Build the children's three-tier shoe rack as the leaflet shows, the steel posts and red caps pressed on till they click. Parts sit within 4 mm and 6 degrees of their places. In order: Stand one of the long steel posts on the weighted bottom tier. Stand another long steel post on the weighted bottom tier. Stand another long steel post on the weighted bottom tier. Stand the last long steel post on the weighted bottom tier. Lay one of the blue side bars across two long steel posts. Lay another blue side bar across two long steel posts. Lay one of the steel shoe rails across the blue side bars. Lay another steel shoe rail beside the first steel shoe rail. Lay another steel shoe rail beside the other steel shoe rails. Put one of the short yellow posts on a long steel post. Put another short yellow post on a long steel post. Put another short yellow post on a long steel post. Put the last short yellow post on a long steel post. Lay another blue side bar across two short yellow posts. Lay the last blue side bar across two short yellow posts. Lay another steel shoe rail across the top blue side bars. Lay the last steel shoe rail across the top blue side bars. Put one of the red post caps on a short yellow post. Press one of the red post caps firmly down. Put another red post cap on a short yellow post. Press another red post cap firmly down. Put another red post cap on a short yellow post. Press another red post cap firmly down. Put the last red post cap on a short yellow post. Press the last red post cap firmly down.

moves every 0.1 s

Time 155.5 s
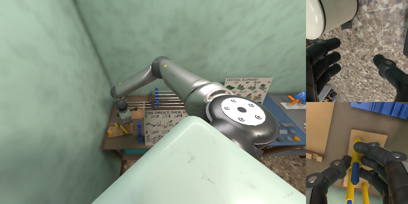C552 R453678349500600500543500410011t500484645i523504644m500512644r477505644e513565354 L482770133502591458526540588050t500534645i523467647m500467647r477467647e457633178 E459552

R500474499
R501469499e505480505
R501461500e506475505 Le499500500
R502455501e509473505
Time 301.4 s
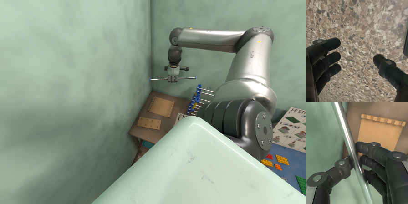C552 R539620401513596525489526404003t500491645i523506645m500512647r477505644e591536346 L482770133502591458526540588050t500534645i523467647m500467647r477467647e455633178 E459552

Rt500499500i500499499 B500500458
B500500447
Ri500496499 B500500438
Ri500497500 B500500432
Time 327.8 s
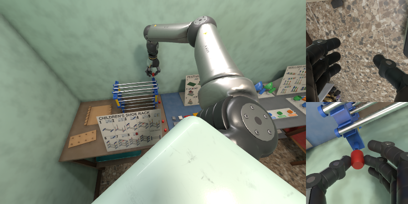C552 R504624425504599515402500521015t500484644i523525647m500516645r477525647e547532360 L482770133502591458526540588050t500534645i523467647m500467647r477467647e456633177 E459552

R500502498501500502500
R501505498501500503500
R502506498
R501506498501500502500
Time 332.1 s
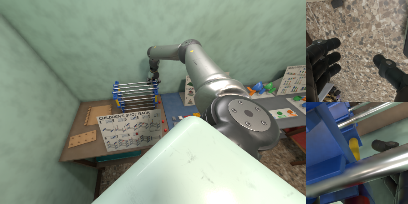C552 R504653427499599512402496517044t500469645i523530647m500530646r477530647e542551361 L482770133502591458526540588050t500534645i523467647m500467647r477467647e457633177 E459552

R500505498
R500506498
R500508498
R501512499
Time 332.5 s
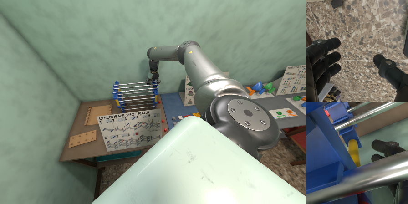C552 R504654428498599512402496517044t500469645i523530647m500530646r477530647e541552362 L482770133502591458526540588050t500534645i523467647m500467647r477467647e457633178 E459552

R502515499
R503516498
R503516499
hold
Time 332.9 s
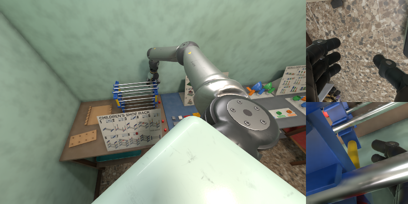C552 R503654429498599512402496517044t500469645i523530647m500530646r477530647e540553363 L482771134502591459526540588050t500534645i523467647m500467647r477467647e457633179 E459552

hold
R503507500
R503498500
R503486500e508486500
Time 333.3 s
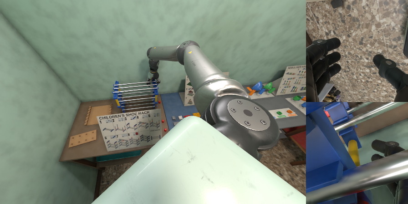C552 R504654428498599511402496517044t500469645i523530647m500530646r477530647e541551362 L482770133502591458526540588050t500534645i523467647m500467647r477467647e457633178 E459552

R502475499 Le497500499
R500467498
R500465496
R500465498
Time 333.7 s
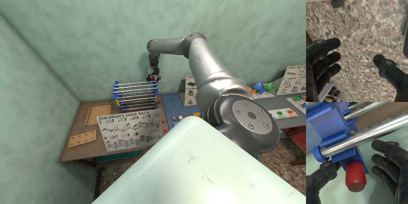C552 R504643427498599512402496517044t500469645i523530647m500530646r477530647e545543361 L482770133502591458526540588050t500534645i523467647m500467647r477467647e456633177 E459552

R500469499
R500474499
R499480498
R496486492
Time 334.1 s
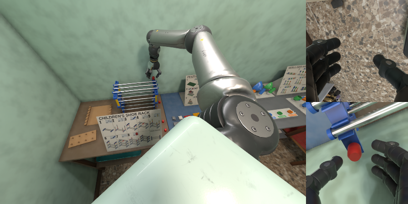C552 R504630427498599512402496517044t500469645i523530647m500530646r477530647e547538360 L482770133502591458526540588050t500534645i523467647m500467647r477467647e456633177 E459552

R494491486
R495491488500499500500
R497487492
R498481496500499500500e500488498
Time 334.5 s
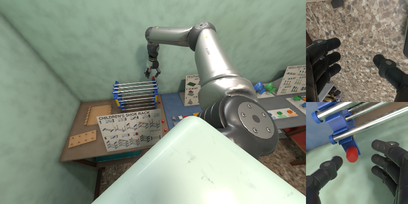C552 R502626423498599512401496516044t500469645i523530647m500530646r477530647e549536360 L482770133502591458526540588050t500534645i523467647m500467647r477467647e456633177 E459552

R499474498500498500500
R500466498500496500500
R500459498501495499500
R500450498501495499500
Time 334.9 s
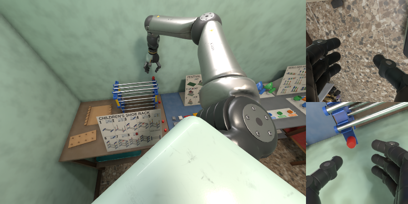C552 R502615423498599512401496512044t500469645i523530647m500530646r477530647e550528359 L482770133502591458526540588050t500534645i523467647m500467647r477467647e456633177 E459552

R501445497501492500500
R507451494501486500500
R514463491502480499500e517478491
R520486489503474499500e529488491
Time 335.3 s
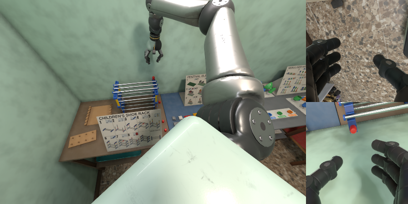C552 R505592421495599514401497490044t500469645i523530647m500530646r477530647e555519355 L482770133502591458526540588050t500534645i523467647m500467647r477467647e457633177 E459552

R523505487503469500500e538502493
R523515488503467500500e539511494
R521516489503467501500e537513493
R521518488503468501500e534515492
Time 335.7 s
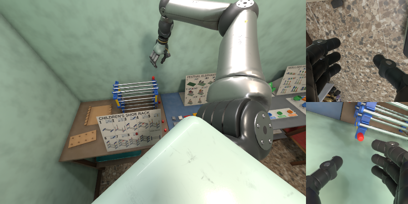C552 R514597417488598514417498445044t500469645i523530647m500530646r477530647e571522352 L482770133502591458526540588050t500534645i523467647m500467647r477467647e456633177 E459552

R520518488503467501500e532516491
R520522488503467502500
R519528489503468502500e526527494
R515541491502473502500e518529497
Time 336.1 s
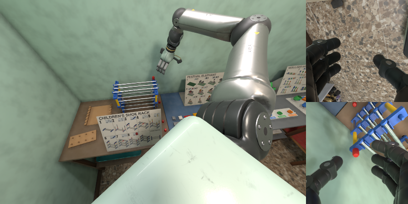C552 R523607412479597510454499411044t500469645i523530647m500530646r477530647e585531349 L482770133502591458526540588050t500534645i523467647m500467647r477467647e455633178 E459552

R509552495501480502500e509527500
R504557497501485501500e502526503
R501558498501488501500e497525505
R500558499501491501500
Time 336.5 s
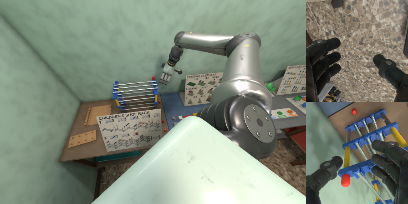C552 R525632410475597504478499402044t500469645i523530647m500530646r477530647e585542350 L481770133502591458526540588050t500534645i523467647m500467647r477467647e456633177 E459552

R500557499501492501500
R500558499501492501500
R499558499501492502500
R499558498501493501500
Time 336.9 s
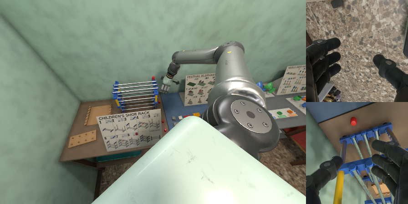C552 R525658411473596502491499400044t500469645i523530647m500530646r477530647e578550354 L482770133502591458526540588050t500534645i523467647m500467647r477467647e456633177 E459552

R499554498501494501500
R499546499501495501500
R500538499501496501500
R500530498501497501500
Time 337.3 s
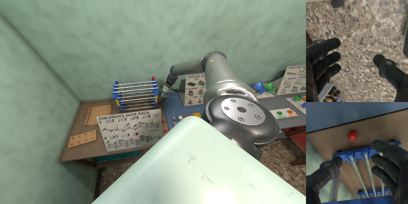C552 R525680410472596500499499400044t500469645i523530647m500530646r477530647e569561356 L482770133502591458526540588050t500534645i523467647m500467647r477467647e456633177 E459552

R499523499500498500500
R496516501500499500500
R492509502
R490505504501500500500
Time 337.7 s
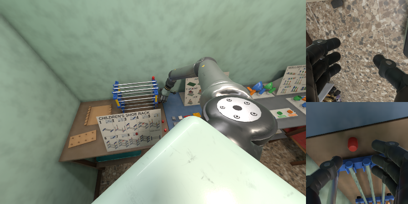C552 R524688411472596499501499400044t500469645i523530647m500530646r477530647e563567357 L482770133502591458526540588050t500534645i523467647m500467647r477467647e456633177 E459552

R490502504
R493500502
hold
hold
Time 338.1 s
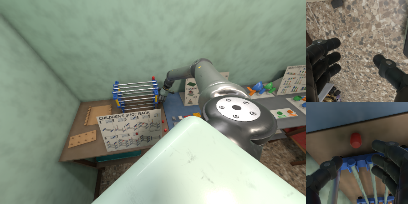C552 R521689413472596499501500400044t500469645i523530647m500530646r477530647e560569357 L482770133502591458526540588050t500534645i523467647m500467647r477467647e456633177 E459552

hold
hold
R500502499t500502500i500498500m500499501r500498500
R500507500m500500501r500499500
